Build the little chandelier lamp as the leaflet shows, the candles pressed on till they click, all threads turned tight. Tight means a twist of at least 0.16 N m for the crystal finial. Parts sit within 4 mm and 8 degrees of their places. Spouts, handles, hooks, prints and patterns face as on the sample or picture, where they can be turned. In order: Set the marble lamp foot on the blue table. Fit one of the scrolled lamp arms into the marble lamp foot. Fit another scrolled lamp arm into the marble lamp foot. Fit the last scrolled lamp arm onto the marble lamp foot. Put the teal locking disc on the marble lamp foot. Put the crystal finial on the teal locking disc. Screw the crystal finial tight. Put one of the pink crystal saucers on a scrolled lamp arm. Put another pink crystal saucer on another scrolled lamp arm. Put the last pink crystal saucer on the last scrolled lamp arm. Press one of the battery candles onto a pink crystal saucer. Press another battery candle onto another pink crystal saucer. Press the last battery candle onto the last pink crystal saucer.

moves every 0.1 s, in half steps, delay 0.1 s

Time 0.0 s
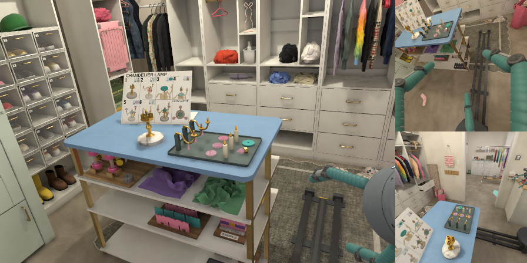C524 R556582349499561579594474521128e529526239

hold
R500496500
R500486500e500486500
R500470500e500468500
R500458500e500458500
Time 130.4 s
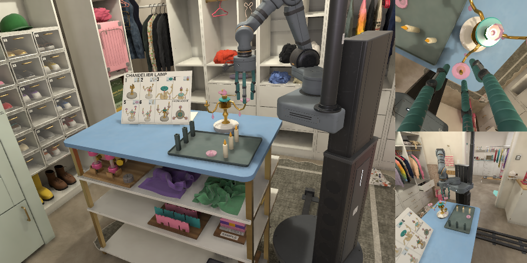C524 R545605570500600500425500567059e594497574

R496468495499500502500
R490440489499498506500
R476434474494496517500
R456452449491492530500
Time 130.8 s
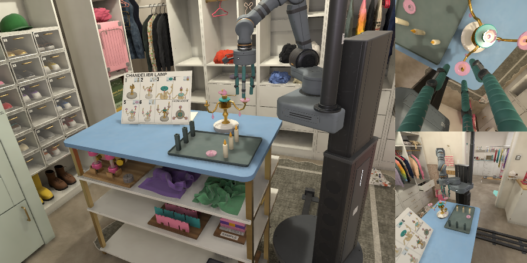C524 R544596568496600499425498566059e598496574

R442480431488490538500
R438508426488488542500
R438528426490486539500
R439542424494484529500
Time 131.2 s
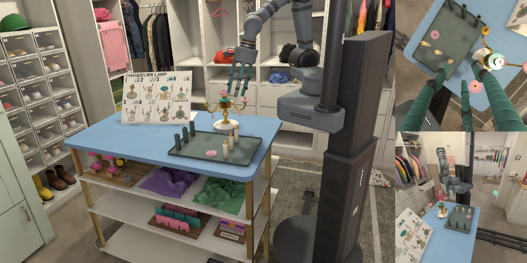C524 R532594554470595490423482560059e605495573

R435552419498484518500
R432560416504484509500e412528452
R436566418507484500500
R442568422508484491500
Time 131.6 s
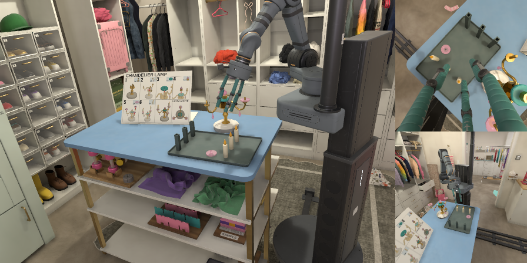C524 R518606537461591487418473551059e591498566

R445568429513484480500
R447568437517486468500
R454568441516486463500
R459572441514488462500
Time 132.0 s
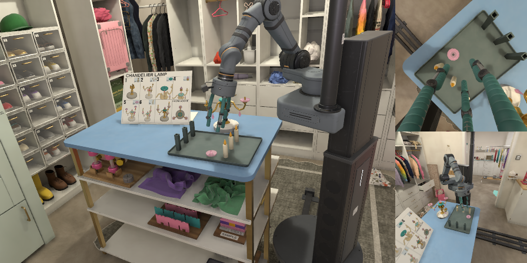C524 R507620522480598493409485539059e565508552

R466570453512492470500
R475564468508496484500
R487544483503498495500
R498518496
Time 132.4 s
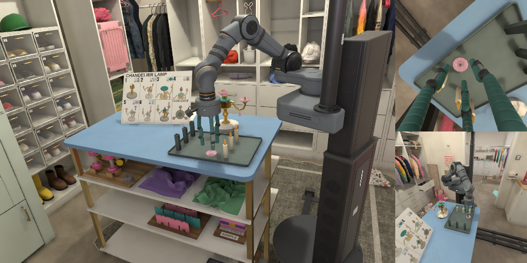C524 R500634513501600500406501533059e542522538

hold
hold
R500500500
R499510497
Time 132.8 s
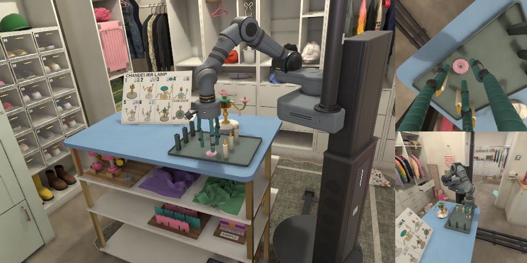C524 R500635513500600500406500533059e540524537

R501528498
R500536500
R500532500
R500520500
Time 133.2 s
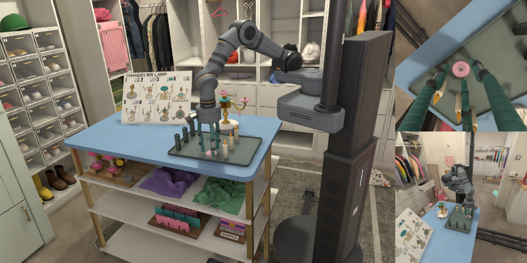C524 R500641513500600500406500533059e539527536

hold
hold
hold
R500500500500500500460
R500500500500500500460
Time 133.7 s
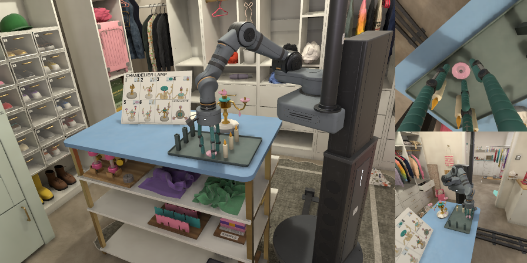C524 R500642513500600500406500533059e538528535

R500500500500500500460
R500500500500500500460
R500500500500500500460
R500500500500500500490
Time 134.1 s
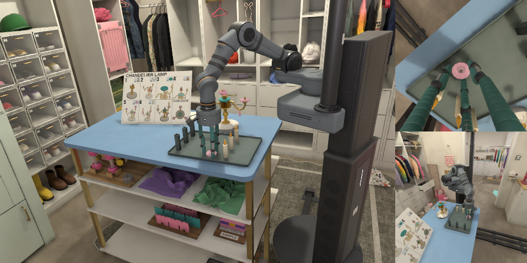C524 R500642513500600500406500533047e538528535

R500500500500500500490
R500500500500500500490
hold
R500496500
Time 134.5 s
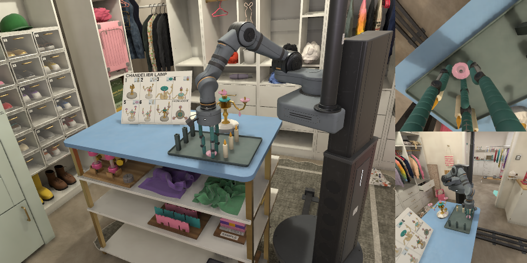C524 R500642513500600500406500533046e538528535

R500486500
R501470503
R499448521497500508500
R497426547492500521500
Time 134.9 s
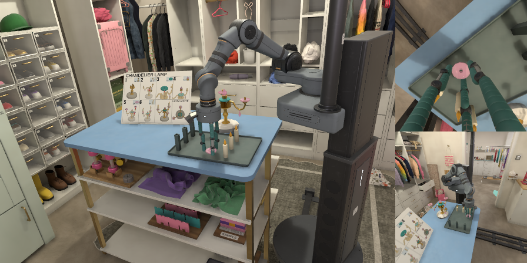C524 R500638513499600500406499533046e539526536

R497414569487500532500
R497412581486500538500
R497414585489500533500
R496416589494500517500
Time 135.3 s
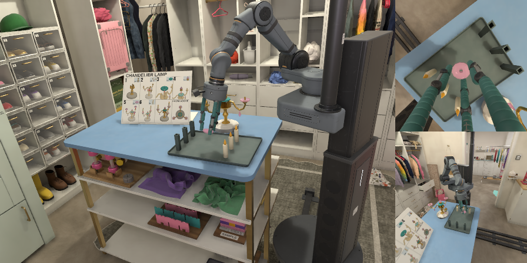C524 R499620529474596490408479534046e557512552

R497420592499500502500
R499424593504500490500
R500434587509500482500
R503446579512502472500
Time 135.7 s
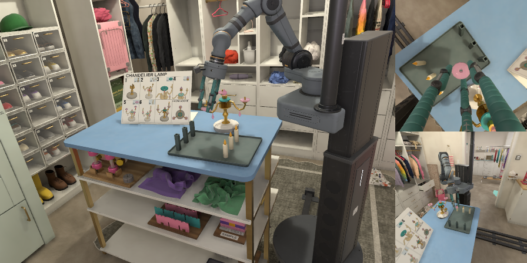C524 R499602548473596489408478534046e570504566

R502456577513502468500
R501466578512500465500
R502488569511500471500
R502514546508502484500
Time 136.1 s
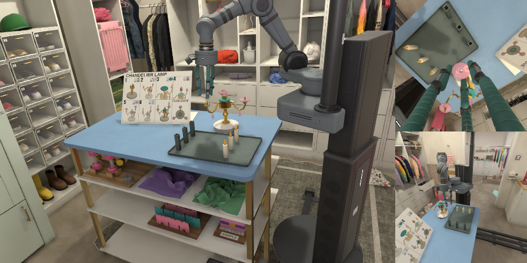C524 R499593565495600497406496533046e562505569

R501524522
R500514507
hold
hold
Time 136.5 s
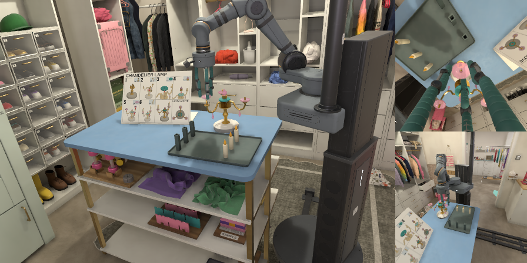C524 R499597569499600500406499533046e557507570

hold
R499504497
R498510496
R498514496
R499514497
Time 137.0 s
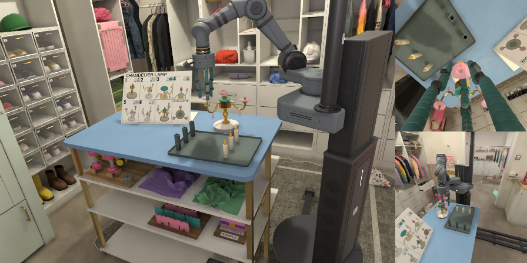C524 R499598569500600500406500534046e557507570

R500512500
R502514501
R500516500
R500518500
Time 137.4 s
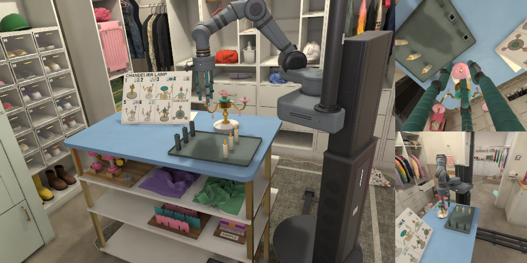C524 R499601569500600500406500533046e556508570

R500520500
R500518500
R500510500
hold
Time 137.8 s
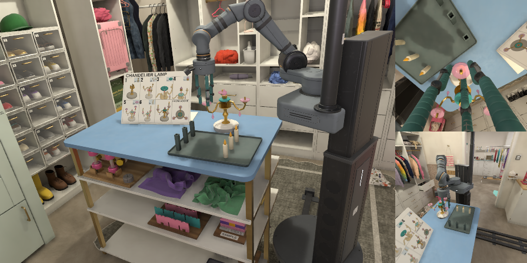C524 R499605569500600500406500533046e555509570

R500500500
hold
R500500500501500498512
hold
hold
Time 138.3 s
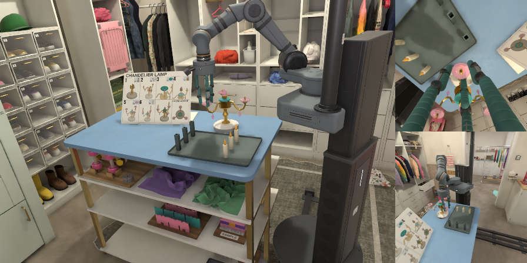C524 R499605569500600500406500533048e555510570

hold
hold
R500494500
R500482500499498502500
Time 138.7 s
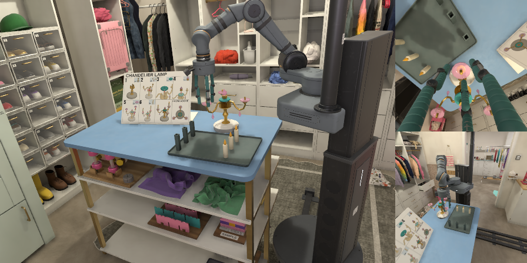C524 R499605569500600500406500533058e554510570

R503458495498498511500
R510442487497500520500
R523450474494500532500
R531470465492500540500
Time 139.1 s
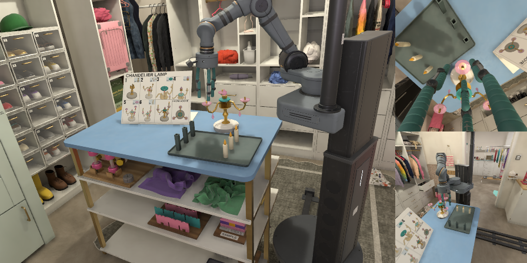C524 R500596567490599499406491533058e562505570

R535490463492500540500
R539506460494500536500
R550524449494500525500
R561538439495500511500
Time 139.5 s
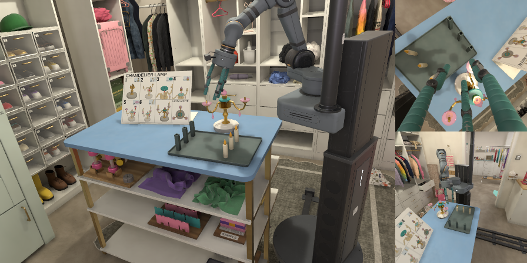C524 R509595559462592494412466534058e586498571

R566550435500500493500
R568560436502500473500e474512470
R560568445506500452500e433524461
R553568456508500441500e397532453
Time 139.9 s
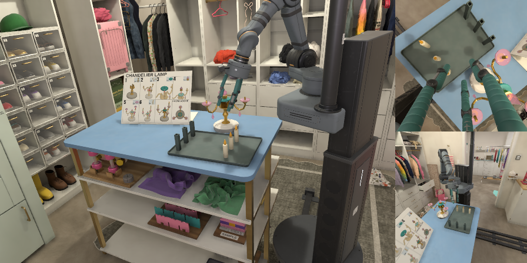C524 R523606546471596496410474534058e589498567

R538562469505500454500
R521554482502500473500
R513532494500500488500
hold
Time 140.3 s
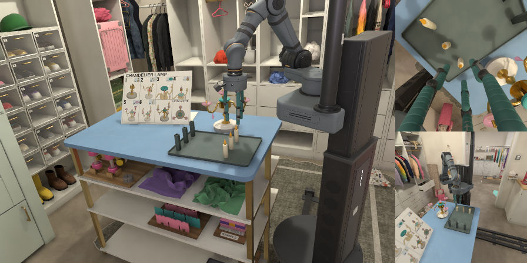C524 R531619540500600500406500533058e572504559

hold
hold
R497528501500500500476
R499556502
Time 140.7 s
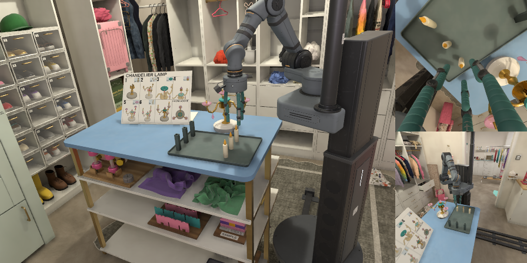C524 R531620540500600500406500533058e570505558

R500572500
R498572499
R500558500
R500538500
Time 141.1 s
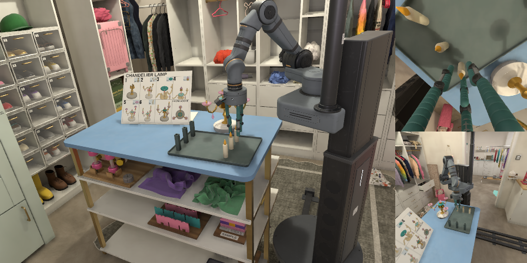C524 R531635540501600500406501533034e563512555

R500518500
hold
hold
hold
R500500500500500500466
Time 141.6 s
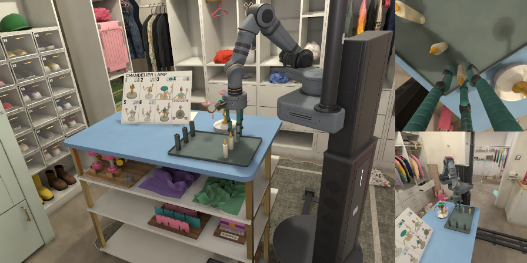C524 R530638540500600500406500533034e560515554

hold
hold
hold
hold
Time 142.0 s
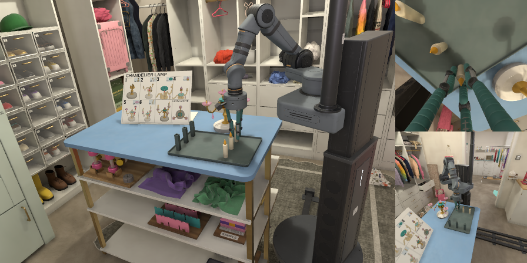C524 R530638540500600500406500533020e560515554

hold
hold
hold
hold
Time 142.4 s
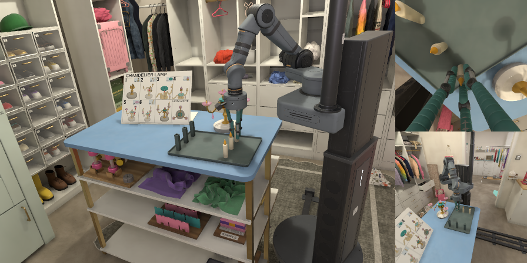C524 R530638540500600500406500533019e560515554

R500496500
R500492500
R500484500
R502470501
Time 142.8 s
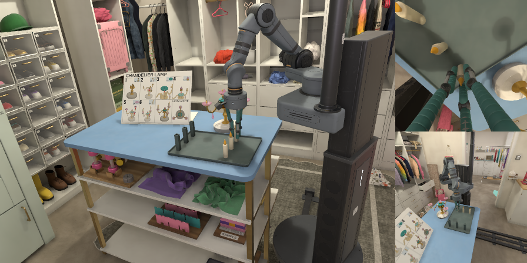C524 R530637540500600500406500533018e561514554

R500440504500500507500
R498410511499500513500
R496394521496500526500
R493392531494500536500
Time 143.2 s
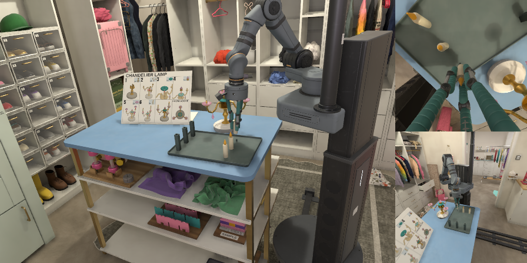C524 R530625541495600499406495533018e570506558

R490394543495500542500
R489398556496500540500
R488408568496500528500
R486416579498500518500
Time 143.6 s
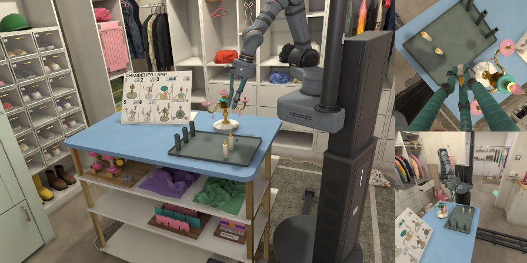C524 R528602550466594495411470534018e597496569

R485426589
R486432595
R488440599
R488448603504500493500
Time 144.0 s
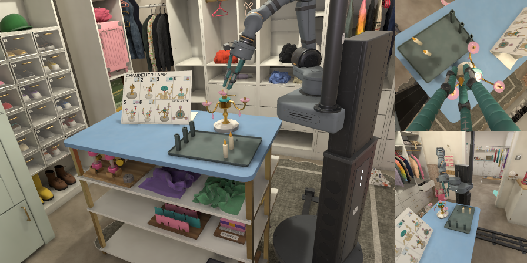C524 R525585568459591493413463534018e610495575

R490458604506500483500
R490472600505502473500
R490492600506502464500
R490512600508500460500
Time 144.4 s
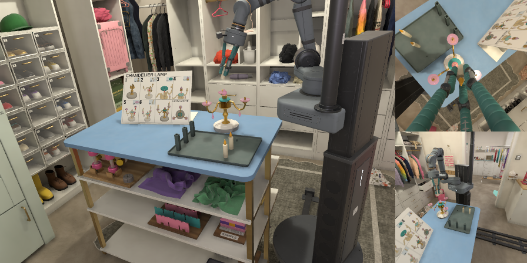C524 R523575589469595494410473534018e603496579

R492548585508500460500
R494576562507500466500
R498578534506500478500
R500562514505500492500
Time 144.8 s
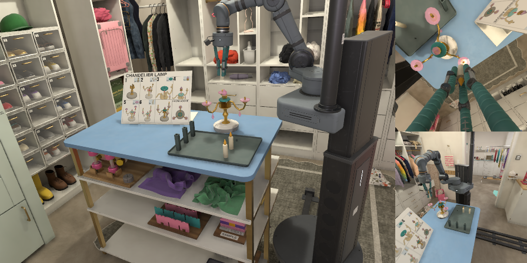C524 R521584607496600498406497533018e579503587

R502536501
hold
hold
hold
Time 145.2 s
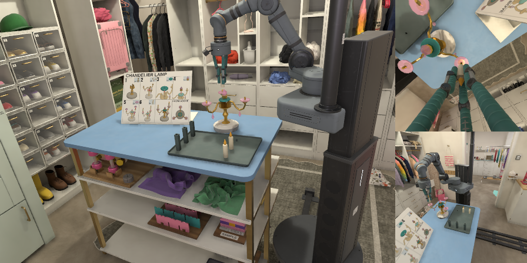C524 R521592609500600500406500533018e576505588

R497506501
R497512501
R497514501
R500514500
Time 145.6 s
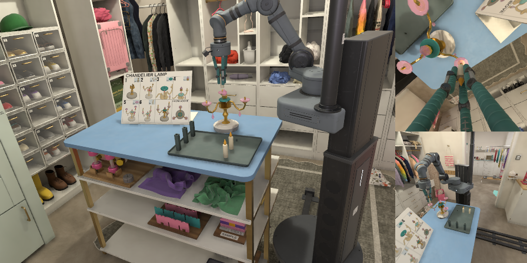C524 R521593609500600500406500533018e575505589

R500514500
R500514500
R500514500
R500514500
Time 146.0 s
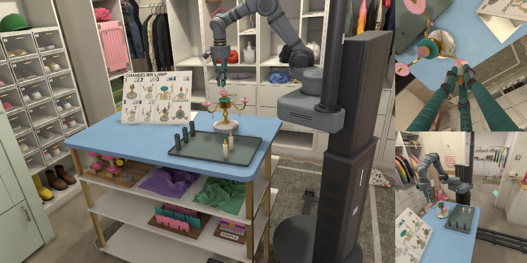C524 R521596609500600500406500533018e574506589

R500516500
R501520498
R501526498
R501532498
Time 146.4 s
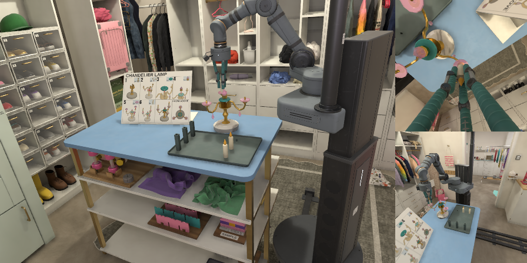C524 R521599609499600500406499533018e574506589

R499532497
hold
hold
R499516497
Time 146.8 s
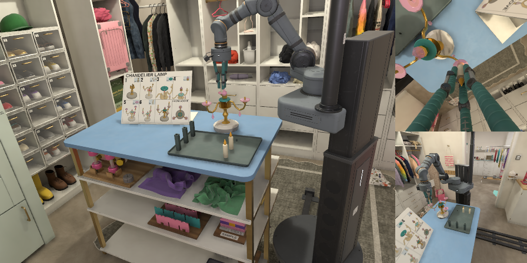C524 R521599609499600501406498533018e574506590

R499502497
R499496497
R499494497
hold
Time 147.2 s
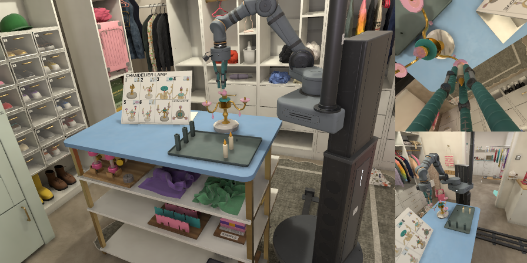C524 R521599609500600500406500533018e574506589

hold
R501498498500500500515
hold
hold
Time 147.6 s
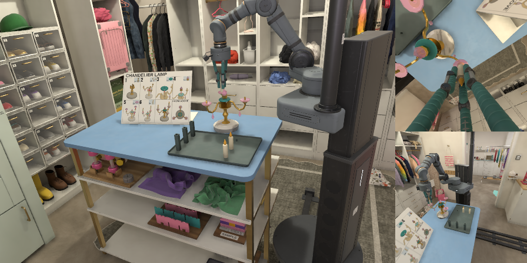C524 R521598609500600500406500533020e574506589

hold
R499500502
hold
hold
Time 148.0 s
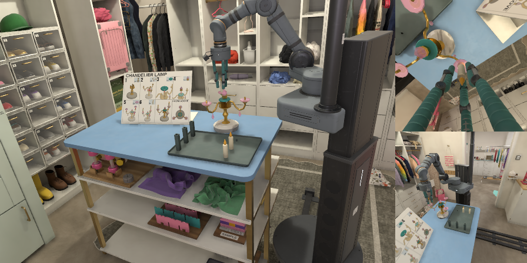C524 R521598609500600500406500533034e574506589

R500494500
R500482500
R500454500
R500428500
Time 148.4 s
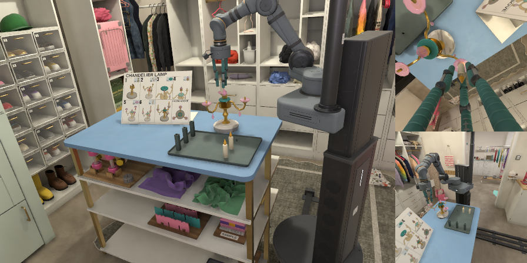C524 R521595609500600500406500533034e575506589

R500412493
R500414481501500503500
R499442452502500513500
R497476425501500522500e568478467
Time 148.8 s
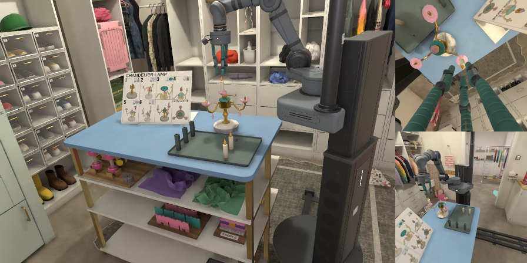C524 R521577606497600501406497533034e578502586

R499500415503500530500
R498514416502500534500
R495524417500500538500
R495530417499500535500
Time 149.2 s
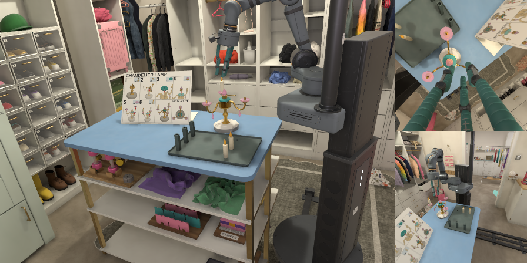C524 R520578589475597503409475533034e595497578

R499538407499500528500
R499544396498498518500
R499550391
R499554391
